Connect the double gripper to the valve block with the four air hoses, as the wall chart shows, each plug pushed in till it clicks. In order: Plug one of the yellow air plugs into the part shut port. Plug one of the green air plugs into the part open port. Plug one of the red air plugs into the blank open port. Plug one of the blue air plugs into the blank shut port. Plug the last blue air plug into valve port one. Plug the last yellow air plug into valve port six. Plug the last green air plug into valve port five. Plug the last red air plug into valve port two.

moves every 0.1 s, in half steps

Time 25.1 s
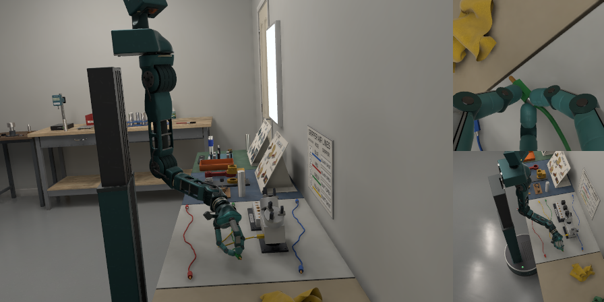C512 R501638544525576440465565567009t500483652i509505650m491505650e433585629

R494454539492440506500
R496458545492442506500
R499460556489442505500
R502462563488440507500
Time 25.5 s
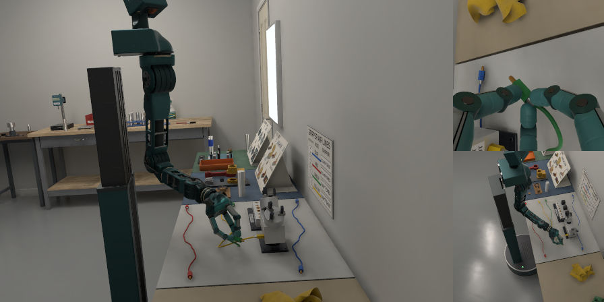C512 R500629555545573449437567540009t500483652i509505650m491505650e425583641

R507468577485436506500
R513482589483434507500
R528502599482432509500
R539522598483434510500
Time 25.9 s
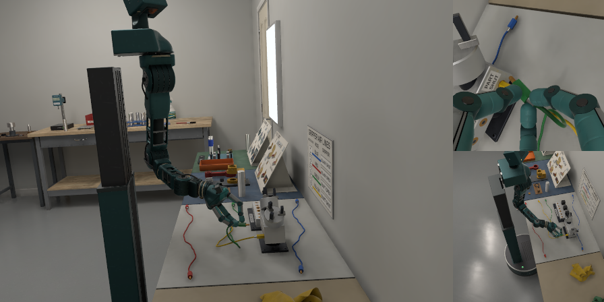C512 R505627575561571466423564497009t500483652i509505649m491505650e423580649

R542544578486446508500
R538558552490460507500
R529556526495478504500
R519544509
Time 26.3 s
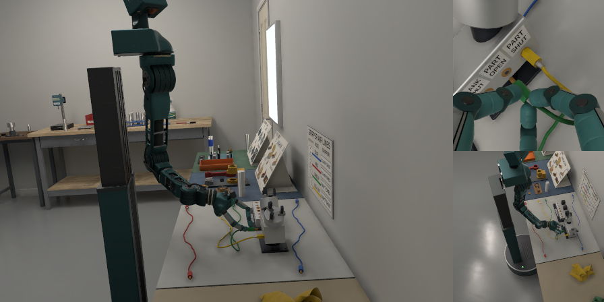C512 R511637585565572476424560474009t500483652i509505649m490506650e424582644

R508524501
R503508500501500502500
hold
hold
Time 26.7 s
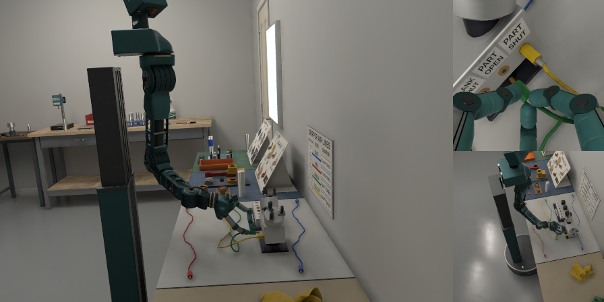C512 R512640585565572476424559474009t500483652i509505649m490506650e424582642

hold
R506500501500502493500
R511500502501504487500
R513500501500502490500
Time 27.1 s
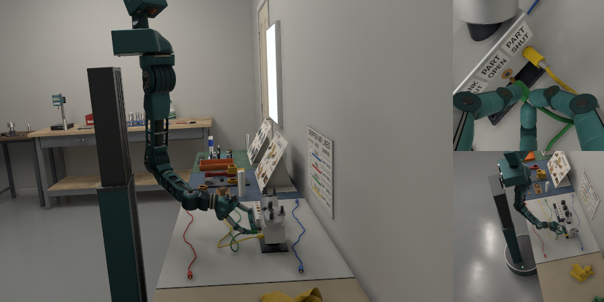C512 R514640585568569475427564475009t500483652i509505649m490506650e424582642

R512498499
R510500500
R510500500
R509500498
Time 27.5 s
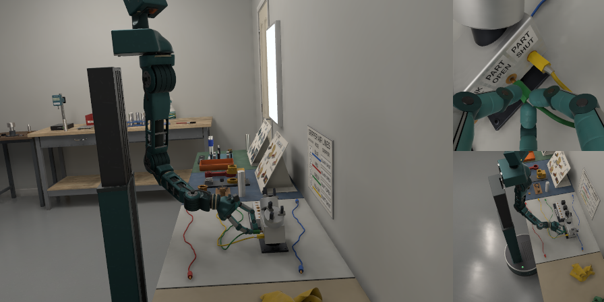C512 R516640585569568475427564475009t500483652i509505649m490506650e425583640

R507500500
R506498501
hold
R504500499
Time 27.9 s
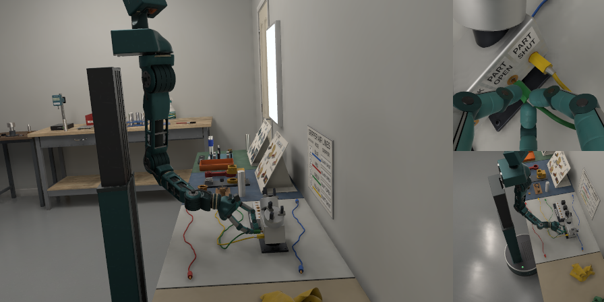C512 R516640585569568475427564475009t500483652i509505649m490506650e425583640

hold
hold
R512500499
R520500500
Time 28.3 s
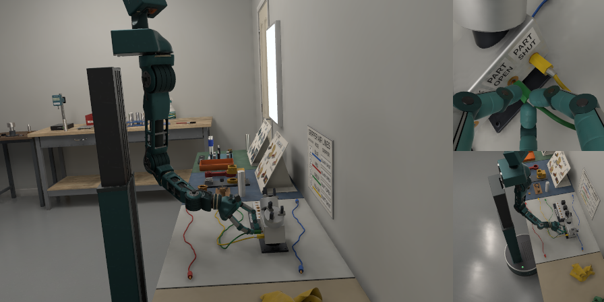C512 R517640585569568475427564475009t500483652i509505649m490506650e425583639

R523498501
R526498501
R530498500
R530500498
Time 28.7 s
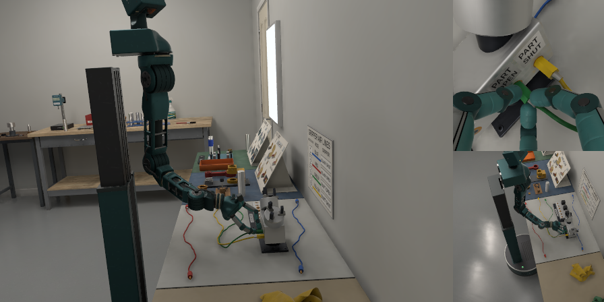C512 R519640585568569475427564476009t500483652i510506648m491505649e425583637

R526498498
R524496499
R516498498
R506498498500498497500
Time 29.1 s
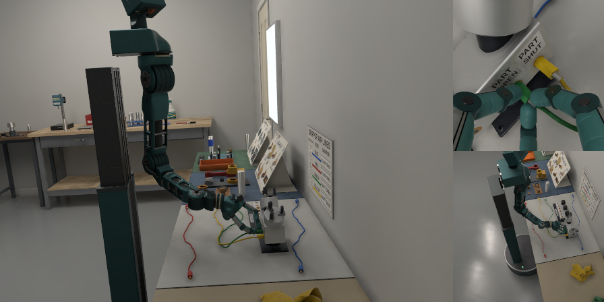C512 R519640585568569475427564476009t500483652i510506648m491505649e425583637

R499498498
R493500500
R493500500
hold
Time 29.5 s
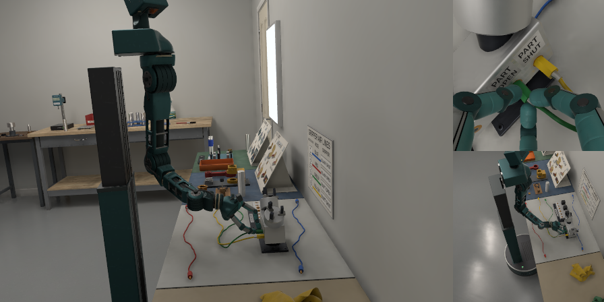C512 R519640585569568475428564475009t500483652i509505649m491505649e425583639

hold
Rt500499500i509505504m492505504
Ri510506505m490506504
R491490504i511507505m489506504
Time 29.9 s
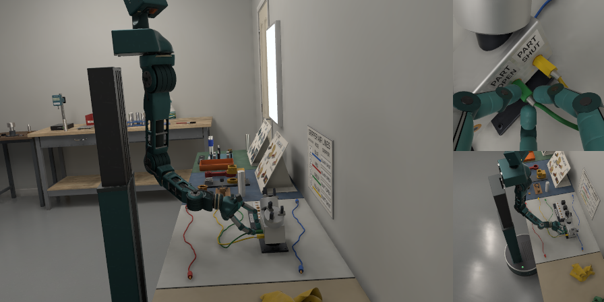C512 R518640585569568475428564475019t500482652i516509652m484509652e425583639

R486472508i506504502m495503502
R479458495502508499500i500500499m501500500
R474450467506520495500i497499499
R467452438510530493500
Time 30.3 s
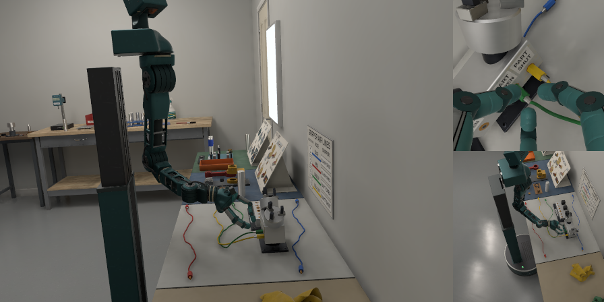C512 R513630581568568471427567485022t500482652i518510653m483510653e422582644

R460458418511536492500
R451466409511542492500
R443476408512544493500
R430490418515546497500
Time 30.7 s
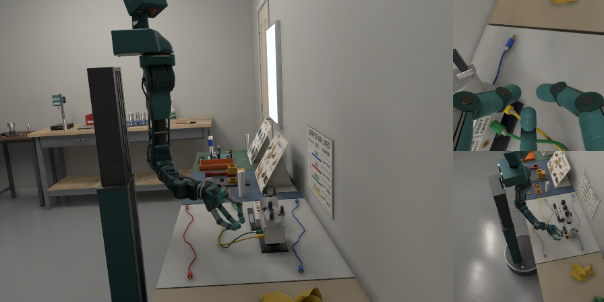C512 R501624562561568458431571513021t500482652i517510653m483510653e427582647

R417506427517550500500
R410524445520552500500
R406538457522554499500
R405550468522554499500
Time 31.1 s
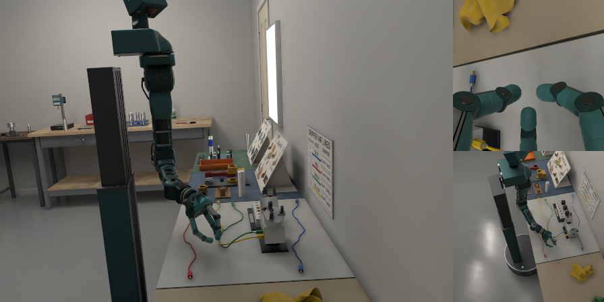C512 R482630550544574449444567549021t500482652i517510653m483510653e431581649

R403556477521554502500
R411556483518550501500
R423556490516544501500
R446548495511532502500
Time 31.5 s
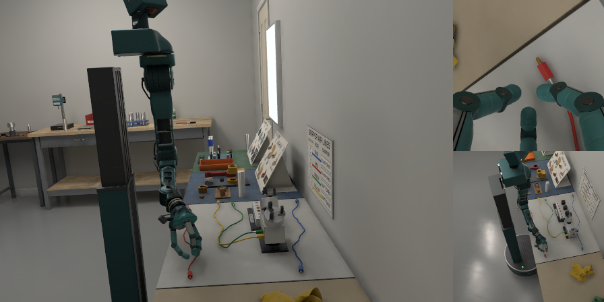C512 R463641546526581448465559573021t500482652i517510653m483510653e434581651

R473536497504516502500
R492524499
hold
R500502500501500502500
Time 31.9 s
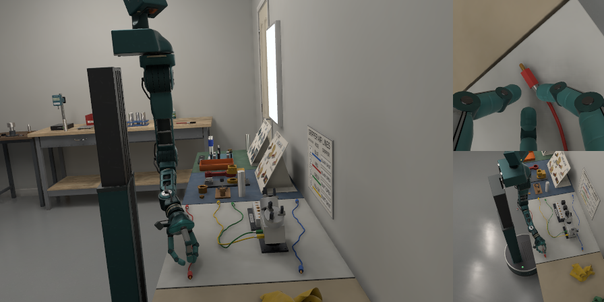C512 R461645546524582447467558575021t500482652i517510653m483510653e434582650

hold
hold
hold
R503512490500494500500
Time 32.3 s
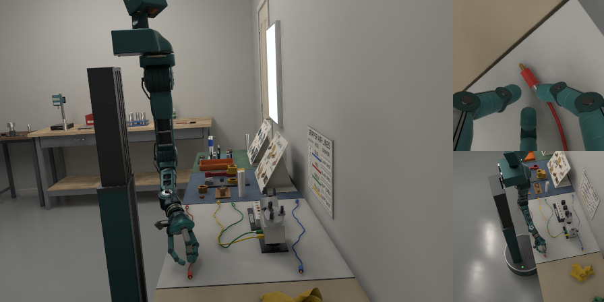C512 R461646546524582448467557575021t500482652i517510653m483510653e434582649

R507522482500488500500
R507528482500488500500
R505528486500492500500
R502522493500496500500
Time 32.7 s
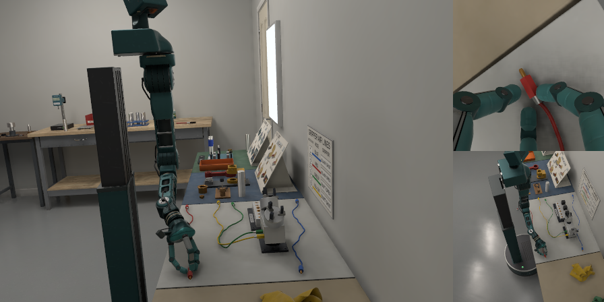C512 R463651542527582449461558572021t500482652i517510653m483510653e436583643

R500516500
hold
hold
hold
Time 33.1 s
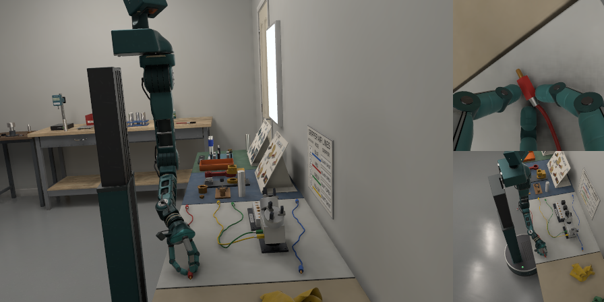C512 R463652543528582449461558572019t500482652i515509652m485509652e436583642

Ri493496500m507496500
Ri486492492m514492492
Ri488493493m512493493
Ri491495493m509495493
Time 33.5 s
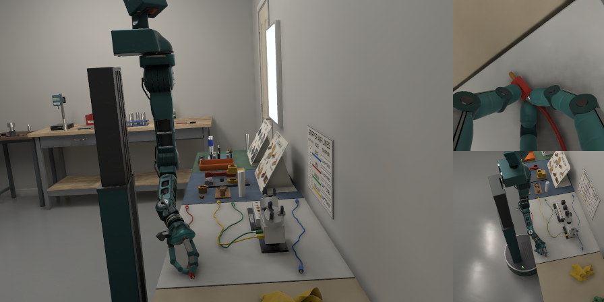C512 R463653543527582449461557572010t500482652i510506650m490506650e436583642

Ri493496495m507496495
Ri493496496m507496496
R500500500
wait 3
Ri487492491m513492491
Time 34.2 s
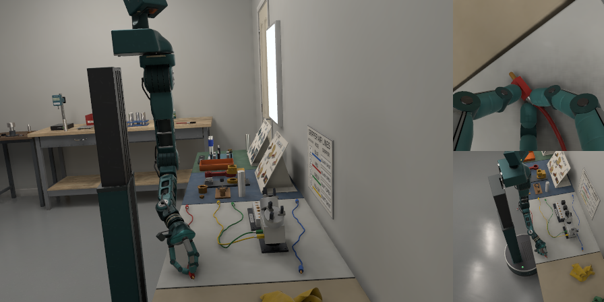C512 R463653543527582449461557572010t500482652i510506650m490506650e436583642

hold
hold
Rm512493492
hold
hold
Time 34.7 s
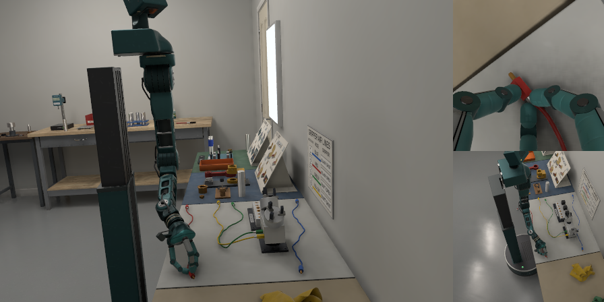C512 R463653543527582449461557572009t500482652i509505649m491505649e436583642

hold
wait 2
R500484500
R503468500500498500500
R520452507497492500500
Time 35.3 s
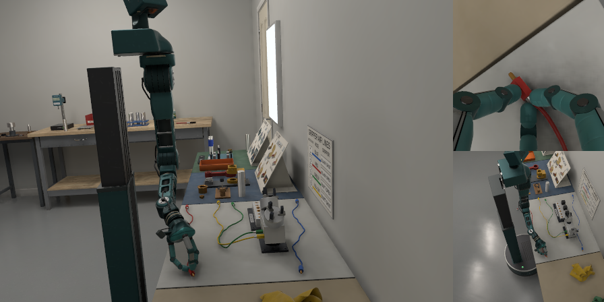C512 R463650543528582450461558572009t500482652i509505649m491505649e436583643

R539438516495482496500
R562434527492470493500
R579438534491462492500
R586442543492460493500
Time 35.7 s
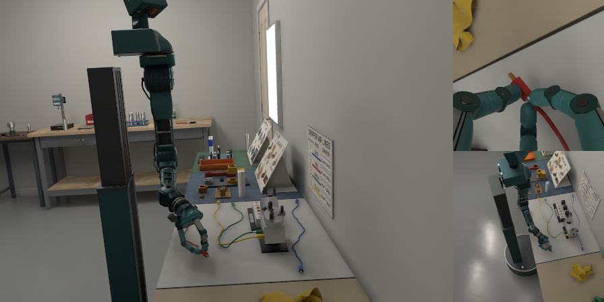C512 R475636548540578452450563560009t500482652i509505649m491505649e434582648

R585448552494458492500
R579458564495458494500
R576466576496456495500
R567480588499456498500
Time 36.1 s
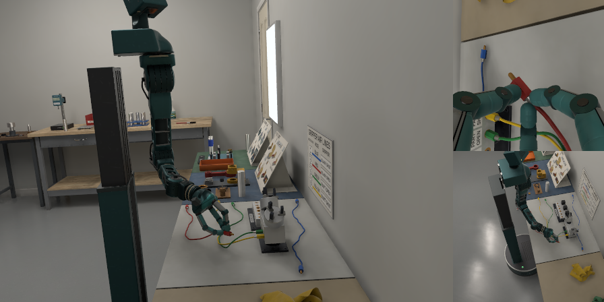C512 R493627562556575464437566540009t500482652i509505649m491505649e429581650

R558494596500456500500
R549504601500454503500
R542512605498450507500
R537518604494448509500
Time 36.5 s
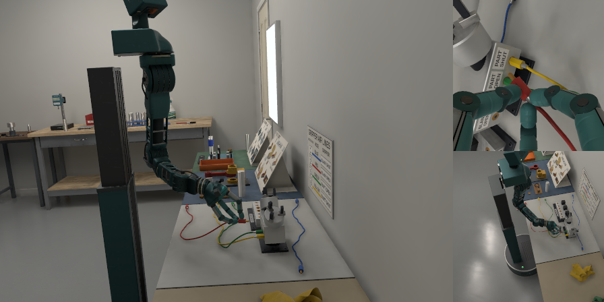C512 R504627584562577484425564515009t500482652i509505649m491505649e422580651

R533524602493446510500
R529536588493452508500
R526544565495464506500
R520544537498480504500
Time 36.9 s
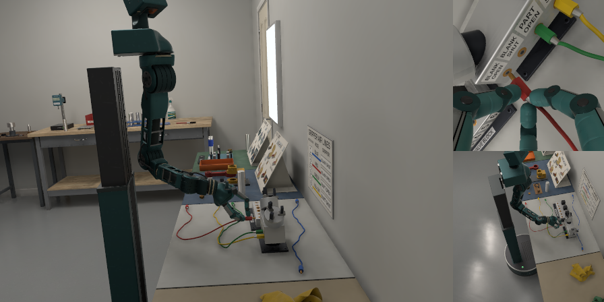C512 R510634603560580500420559486009t500482652i509505649m491505649e417580646

R512540513498492501500
R506524501
hold
R500500500
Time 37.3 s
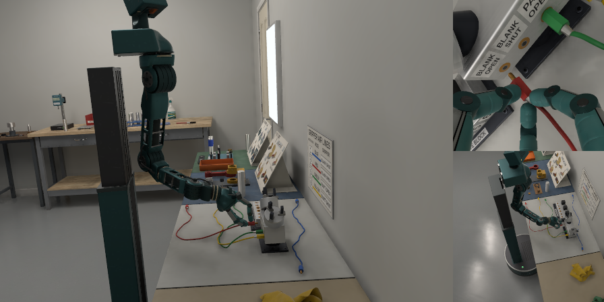C512 R512639605559581501421558483009t500482652i509505649m491505649e418581643

hold
hold
R507500500501500502500
R513500501
R513500501
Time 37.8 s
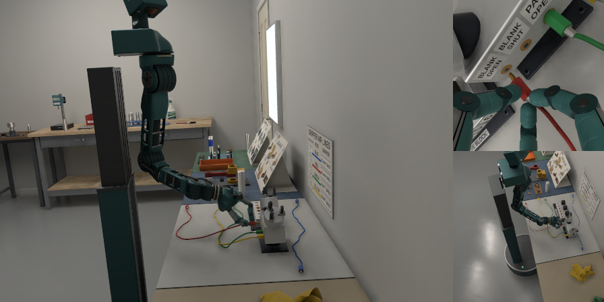C512 R514640605559581502420558483009t500482652i509505649m491505649e419581642

R510500500
R507500500
R507500500
R510500500
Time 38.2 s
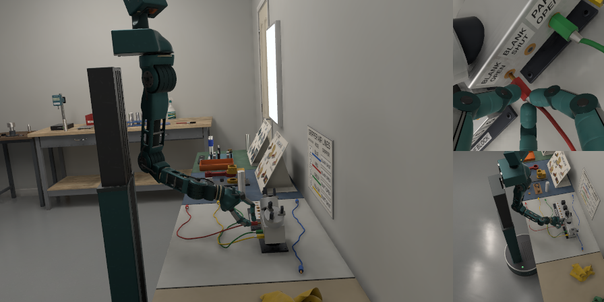C512 R515640605559581502420558483009t500482652i509505649m491505649e419582640

R510500500
hold
hold
R513498501
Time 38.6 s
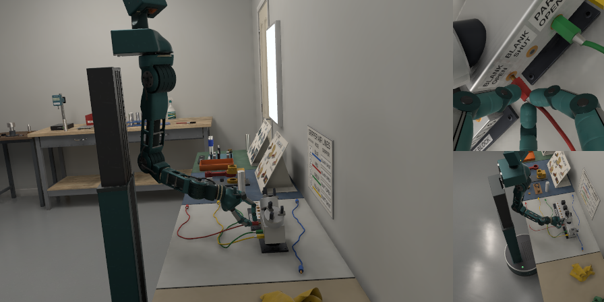C512 R516640605559581501420558483009t500482652i509505649m491505649e419582640

R520498500
R524500499
R527498500500500500500
R532498499
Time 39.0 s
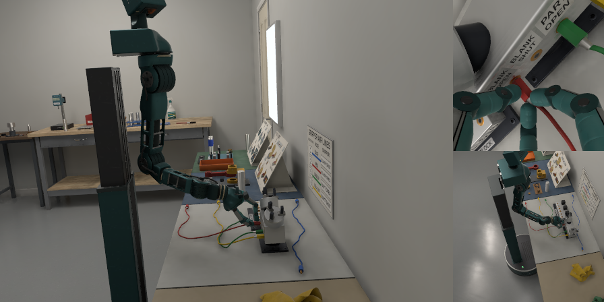C512 R519640605558582501420557483010t500482652i510506649m491505649e420582637

R529500499
R527498500
R524496499
R516496498
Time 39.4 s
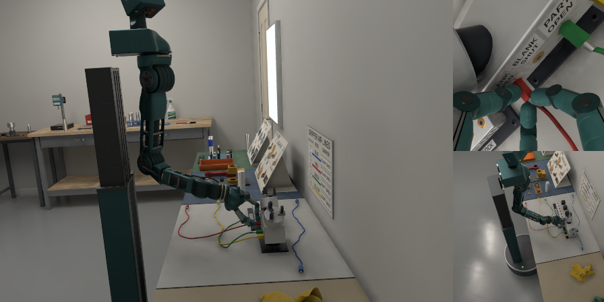C512 R519640605557582501419557484010t500482652i510506649m492505648e421583637

R506498498
R499498498
R493498500
R493498500
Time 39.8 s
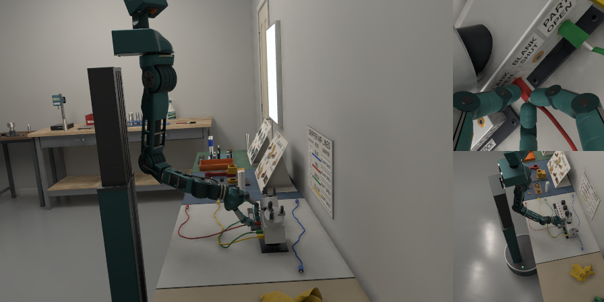C512 R519639605558581501420557483009t500482652i510506649m492505648e420582638

R494500499
hold
hold
Rt500501500i505503503m494504504
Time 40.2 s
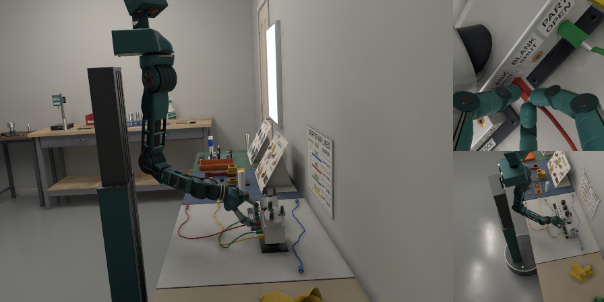C512 R519639605558581501420558483009t500482652i510506649m492505648e420582638

Ri506504504m492505505
R493496500i507504504m490505505
R488480501
R483458497502502499500i501501500m499501500
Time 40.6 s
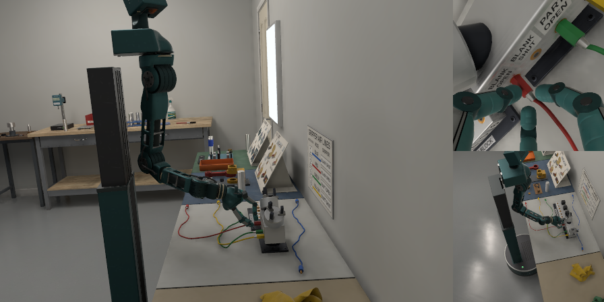C512 R517638605558581502420558483020t500482652i516509653m484510653e419582639

R485440473514518492500
R493430450527534483500i499499499m502499499
R512420435537542473500
R529414432544540465500
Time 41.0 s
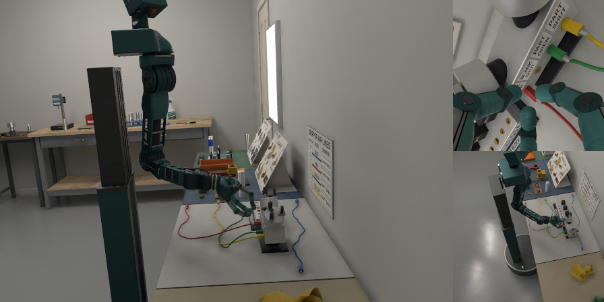C512 R516622596568573502427567511019t500482652i515509652m484509653e420581644

R551412441545534460500
R566414454544530458500
R578420468546530461500
R585428477547532466500
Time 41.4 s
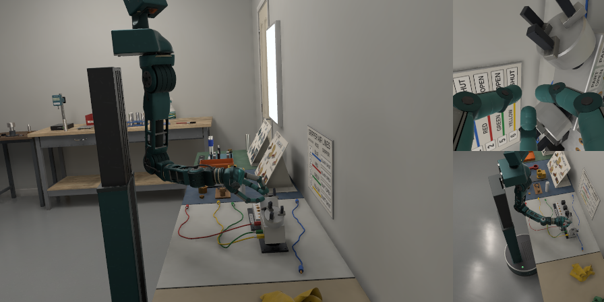C512 R530603585587549505456574550018t500482652i515509652m485509653e425583638

R589444489547534473500
R586458496546534481500
R584466503548534487500
R580472508550534491500
